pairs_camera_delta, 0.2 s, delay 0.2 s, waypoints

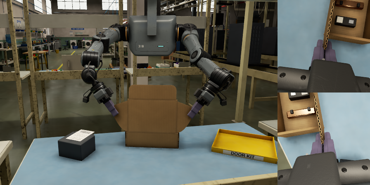R -109 94 1126, 58 82 0, -12 9 -99, 6. L 236 100 1094, -60 80 10, 6 -8 99, 6. Base. Camera 513, 0 -97 -23

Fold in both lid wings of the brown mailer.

R: position x=+3 y=+1 z=+16 rotation rx=-2.4 ry=+11.1 rz=+0.9 grip=-2 | L: position x=-2 y=+0 z=+17 rotation rx=-1.8 ry=-11.2 rz=-0.2 grip=-2 | base forward=+0 left=+0 turn_left=+0.0
